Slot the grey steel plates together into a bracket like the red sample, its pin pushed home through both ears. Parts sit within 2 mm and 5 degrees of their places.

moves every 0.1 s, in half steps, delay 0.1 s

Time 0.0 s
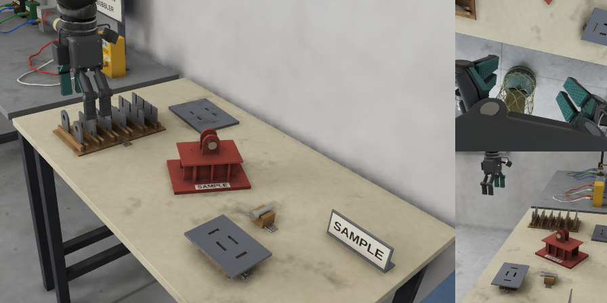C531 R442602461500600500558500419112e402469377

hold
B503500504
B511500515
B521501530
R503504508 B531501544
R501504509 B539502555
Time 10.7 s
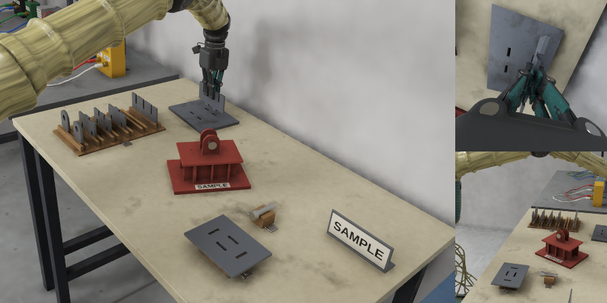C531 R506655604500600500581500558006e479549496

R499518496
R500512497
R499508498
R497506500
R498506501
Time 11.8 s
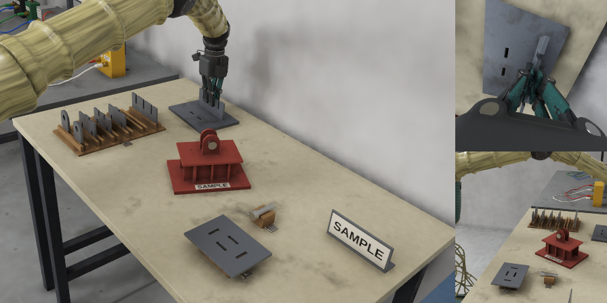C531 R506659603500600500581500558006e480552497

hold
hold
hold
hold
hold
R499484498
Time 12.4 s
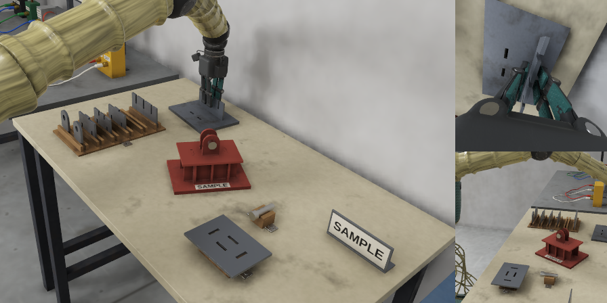C531 R506660604500600500581500558020e480552497

R499466498
R489438495
R473422490e499442478
R442432478500498500500
R412460467500496500506
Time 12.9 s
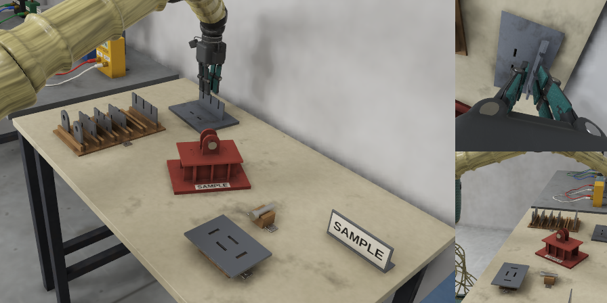C531 R499645601500600501581499558020e479539492

R397478464497494500500
R394486463497494500500
R395490460498496501500
R396494459498496501500e475450486
R400498464498496501500
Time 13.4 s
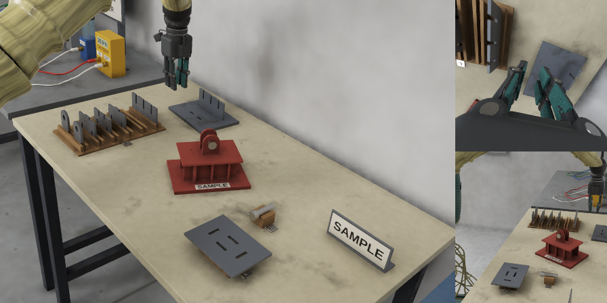C531 R469641590501600500578499562026e472521488

R408504468498496501500
R424508474
R442514478500498503500
R468514486501498502500
R485514493
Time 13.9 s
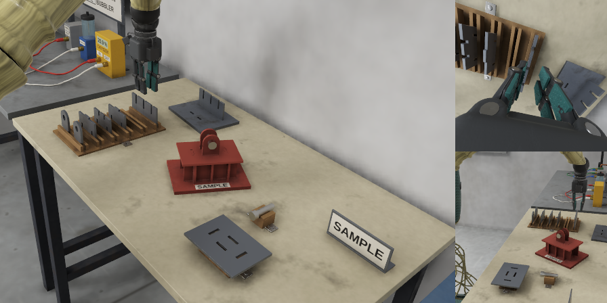C531 R454644584501600501577499564026e465515488

R494510499
hold
hold
hold
R499508498
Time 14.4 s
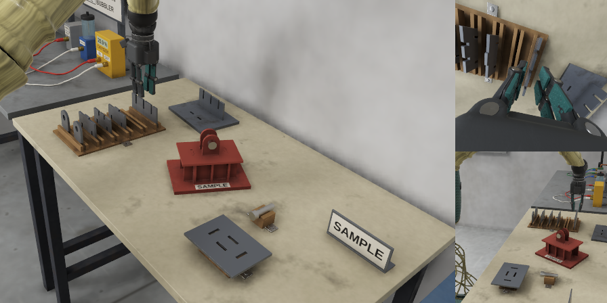C531 R453645584500600500577499564026e465515489

R499520498
R500534500
R501542502
R500544500
R499538498
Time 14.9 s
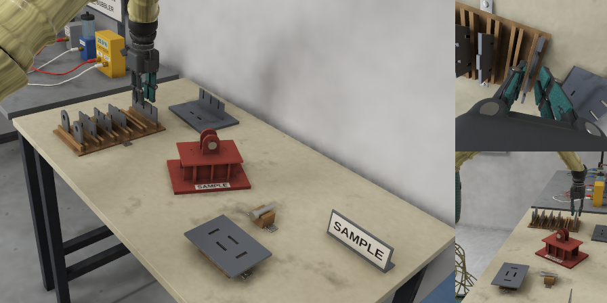C531 R453654584500600500577500564026e465520492

R500524500500500500500
R500514500
R500506500
hold
R499498498500500500474
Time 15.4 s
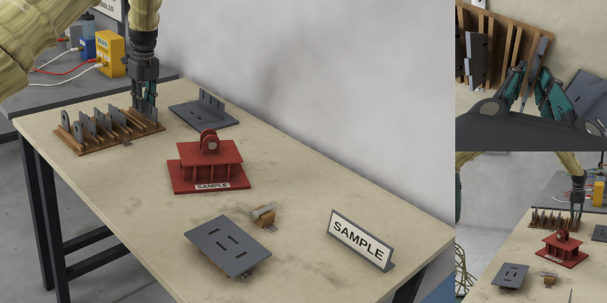C531 R453658584500600500577500564026e465522494

hold
R500500500
hold
hold
hold
R500488500e505496494
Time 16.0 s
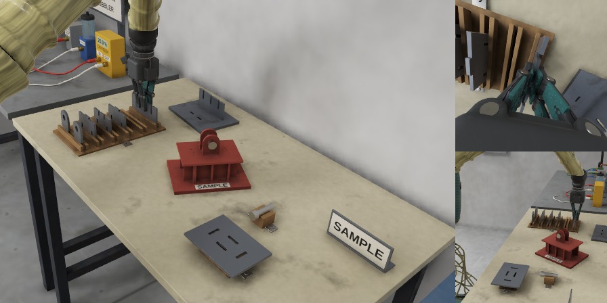C531 R453658584500600500577500564006e465522494

R500470500e505486489
R498440501e502468479
R502420503e502460472
R529424509500502500500e512474472
R562448517500504500500e525498480
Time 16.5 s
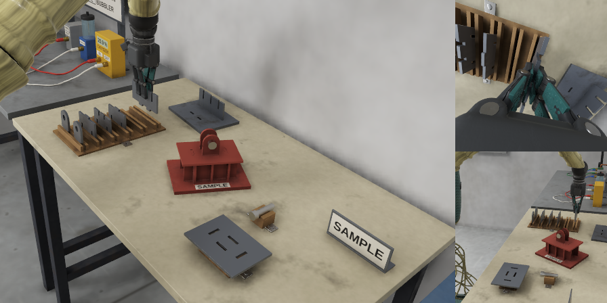C531 R456644585500600500577500564006e467516488

R588480523500506500500
R598504526500506500500
R596516527500506500500
R592520527
R584524523500504497500
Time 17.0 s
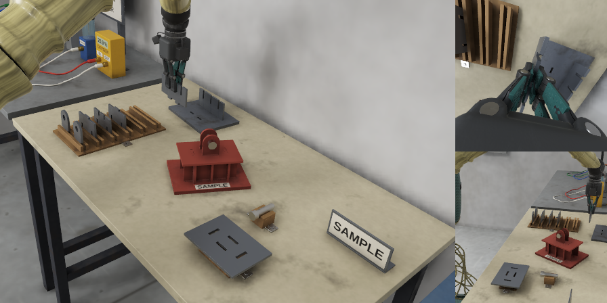C531 R481644591499600500580501560006e476526488

R573528519500504497500
R552530514502504499500
R531530509
R514524505
R503516500
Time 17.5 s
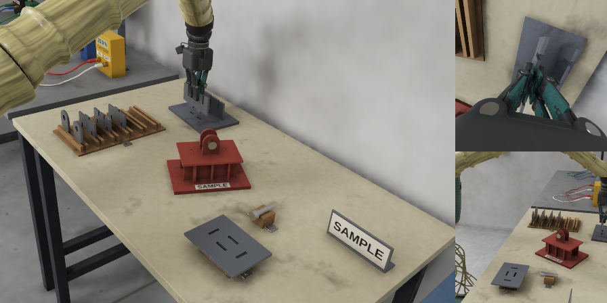C531 R494653595500600500582500558006e479536491

hold
hold
hold
hold
R498498501
hold
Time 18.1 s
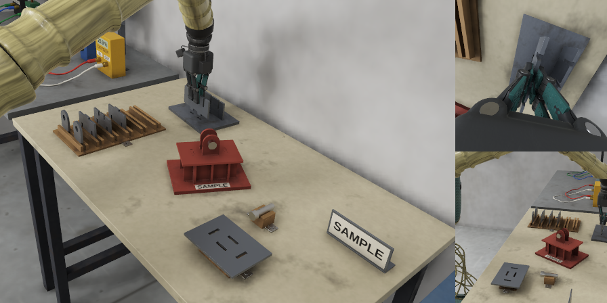C531 R494654595500600500581500558006e479537491

hold
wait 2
R499506498
R499514498
R499516498e507514503
R498510501
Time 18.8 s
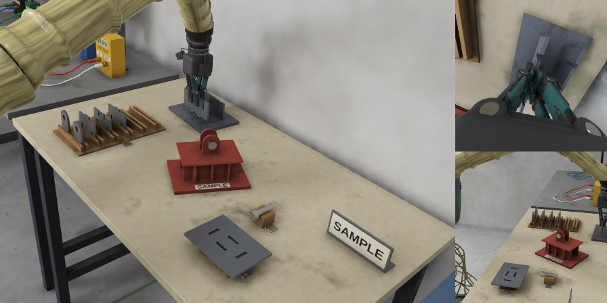C531 R494657595500600500582500558006e480539492

R500506500
R499506498
R497506500
R497506500
R500502500
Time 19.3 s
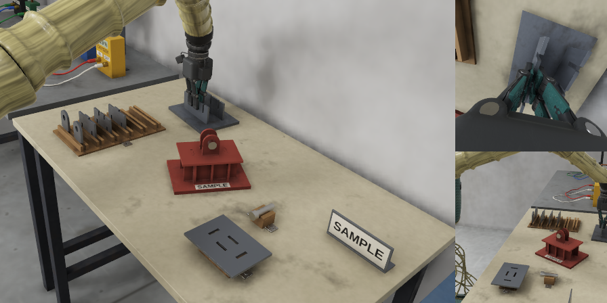C531 R493659595500600500582500558006e480540492

hold
hold
R499504498500500500514
hold
hold
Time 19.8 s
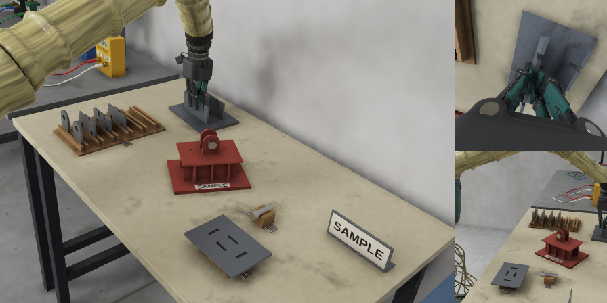C531 R493660595500600500581500558020e480540492

R498500501
hold
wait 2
R500486500
R499468498
R492440496
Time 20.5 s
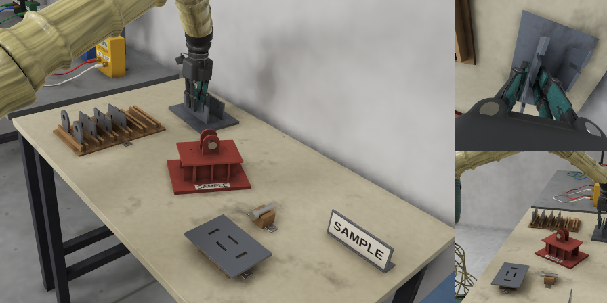C531 R493657595500600500581500558020e480539492

R480424490
R450436475500498500500
R422460460499498498506
R406480452497496500500e479440478
R403488452498496501500
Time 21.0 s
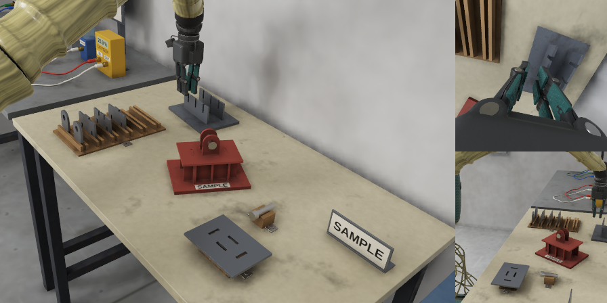C531 R481644589501600500581499559023e475522486

R405494450
R405496450498496501500
R402498450
R402498450498496501500
R405498450
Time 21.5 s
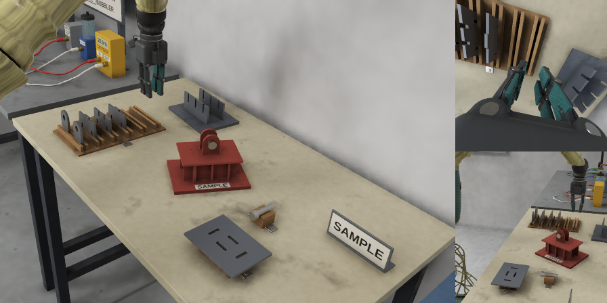C531 R452643574501600500578499562026e465508483

R405500450500496500500e462464495
R410502454e463470497
R419506460498496501500e462476503
R436512470
R452516475
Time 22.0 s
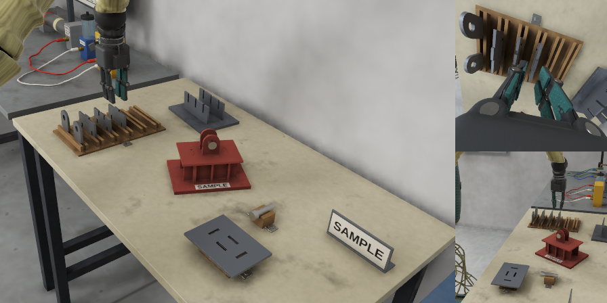C531 R431644563501600500577499564026e454500483

R471516484
R485514493
hold
hold
hold
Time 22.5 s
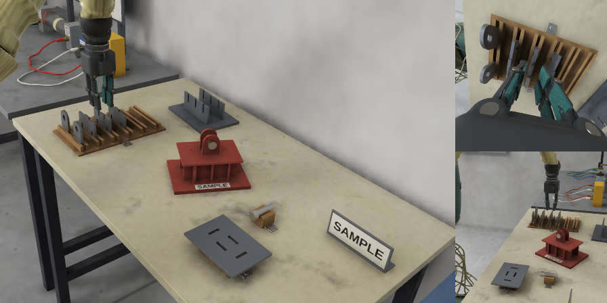C531 R426647561501600500577500564026e452500484

hold
R500510500
R498522501
R498536501
R500542500
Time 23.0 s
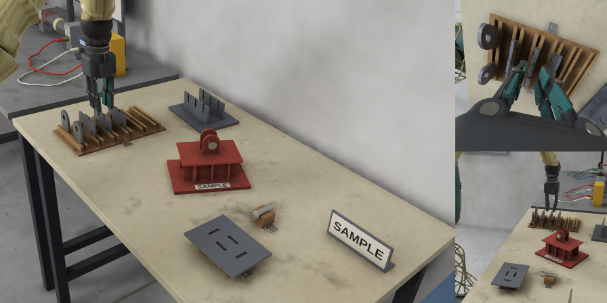C531 R426651561500600499577500564026e451503487

R500542500
R500536500
R500524500
R500514500
hold
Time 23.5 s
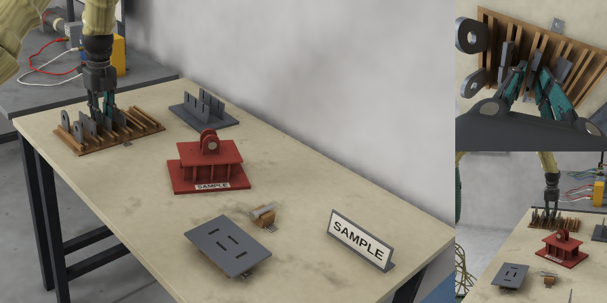C531 R426660561500600499577500564026e450507491

R500502500
R500500500500500500474
hold
hold
hold
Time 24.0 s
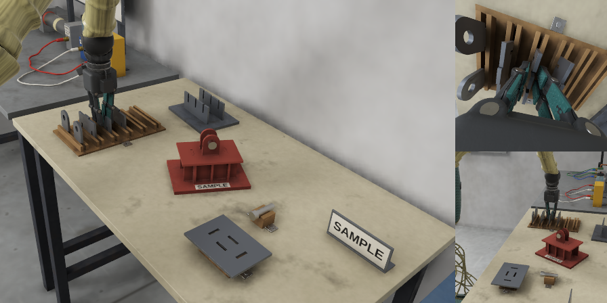C531 R426660561500600499577500564006e450507492

hold
hold
R498484501
R498464501
R500432500
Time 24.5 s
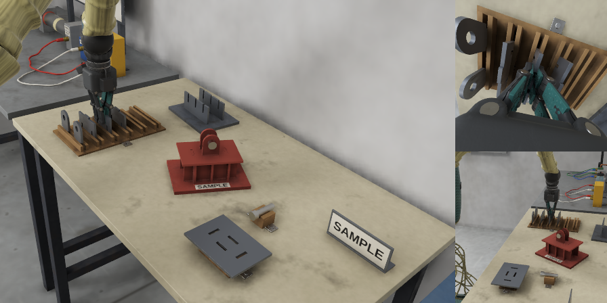C531 R426655561500600499576500564006e450505490

R506410501500502500500e515454449
R521410509500514500500e519462452
R541428522500528500500
R555456532500536500500
R558480532500538500500
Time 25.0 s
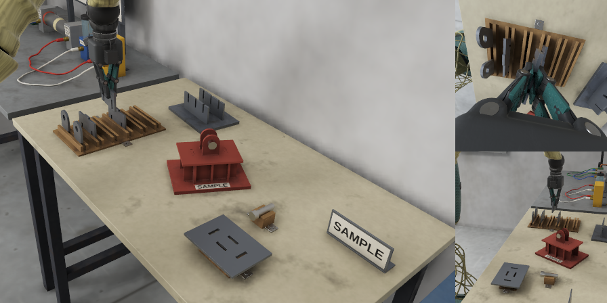C531 R434637565500600500587500550006e454497480

R558492532500540500500
R561494533502540499500
R561496533502538499500
R560496531502538499500
R560496531500540500500
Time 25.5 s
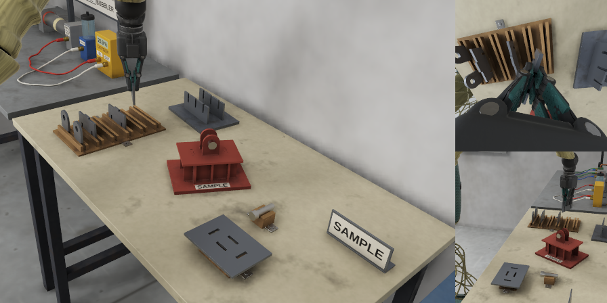C531 R452636574500600500599500512006e455500482

R560494531500540500500
R560496531500538497500
R558494532500538497500e506520515
R558494532502538499500e509522516
R560496531502540499500e505522516
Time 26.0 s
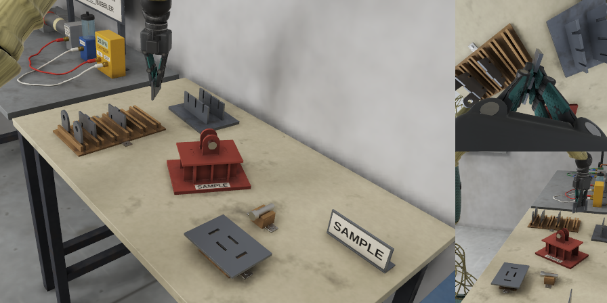C531 R468635583500600500597500475006e457506486

R561496530500540500500e503524518
R558494532500538500500e504526519
R558496532502538499500
R560498531500538497500
R560500531500540497500
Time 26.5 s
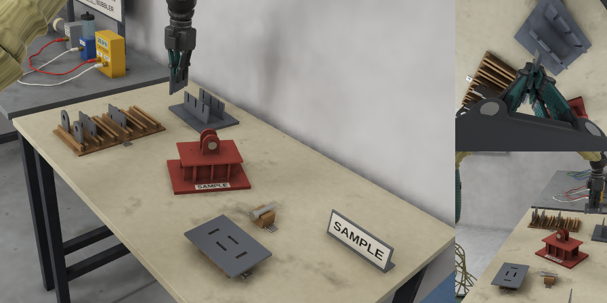C531 R483635590500600499584500445006e458514492

R558500532502538499500
R556504529502536499500
R552506527502534499500
R542514521500528500500
R529520516500520500500
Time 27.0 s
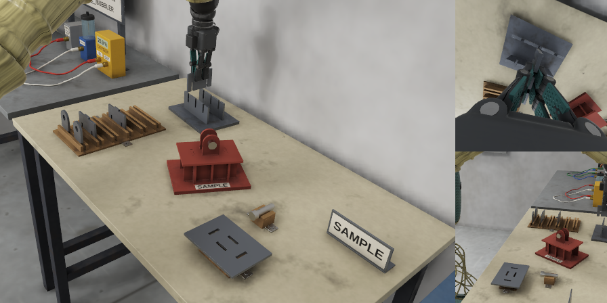C531 R498638598499600499560500420006e460524498

R516520508502510499500
R504516502
R499506498
hold
hold
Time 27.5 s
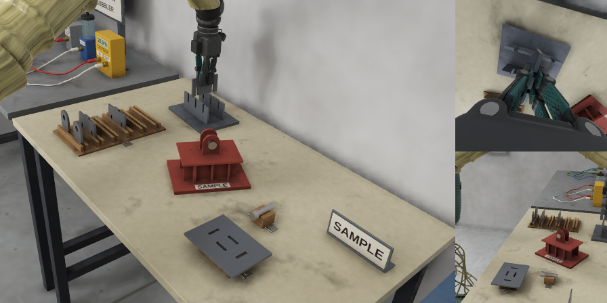C531 R500641599500600500558500419006e461528500

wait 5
R500506500
R500514500
R499518498
R499516498
R499518498
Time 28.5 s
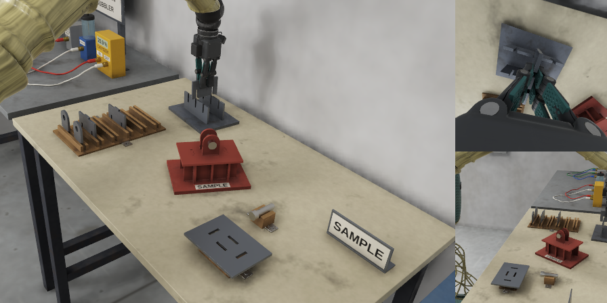C531 R500645599500600500558500419006e461530500

R500522500
R500526500
R500526500
R499522498
R499516498
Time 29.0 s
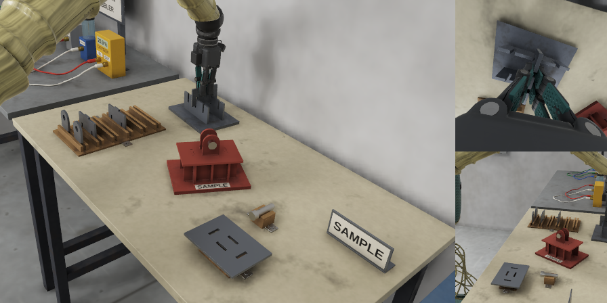C531 R500652599500600500558500419006e462534502

hold
hold
hold
hold
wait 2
R498506501
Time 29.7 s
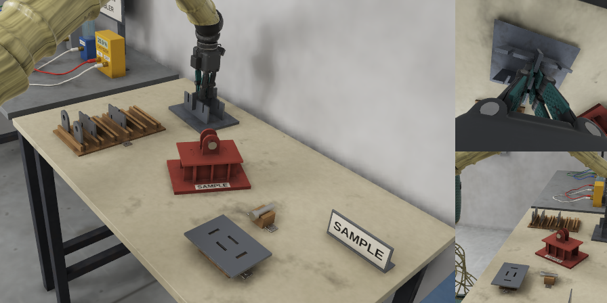C531 R500653599500600500558500419006e462534502

R498516501
R499522498
R499524498
R500520500
R500514500
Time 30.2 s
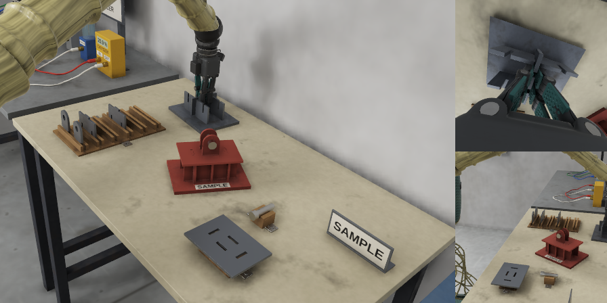C531 R500659599500600500558500419006e462538504

hold
hold
R499504498499500498514
hold
hold
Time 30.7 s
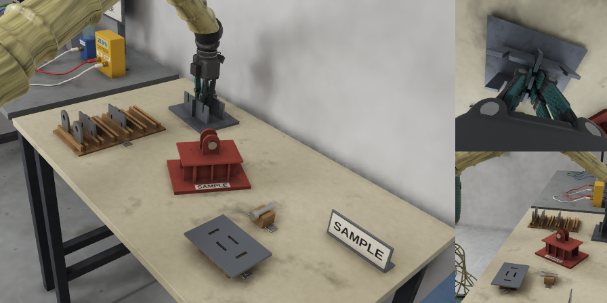C531 R500660599500600499558500419020e462539504

hold
hold
hold
R498500501
hold
hold
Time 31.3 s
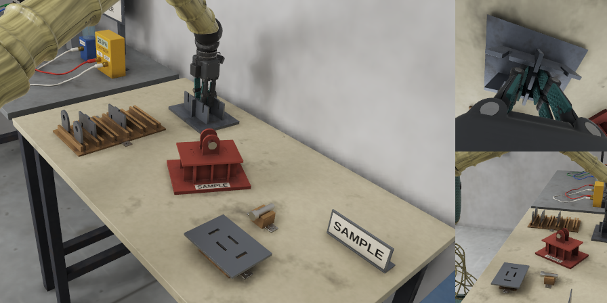C531 R500660599500600500558500419020e462539504

R500484500
R499468498
R493442497500496500500e500462480
R484428492500490500500
R469440485500478500500
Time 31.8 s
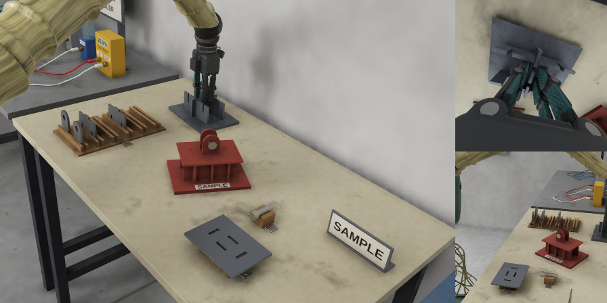C531 R498649598500600500561500421020e461531501

R455466478500468500506
R449484478498464501500
R451490476498462501500
R450492475500462500500
R447494474500462500500
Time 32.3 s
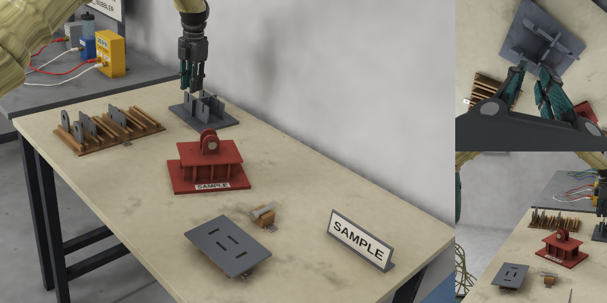C531 R487644593501600500581499442026e459519495

R448494476498464501500
R450498475498464501500
R451498476498462501500
R450498475498462501500
R448498476500462500500
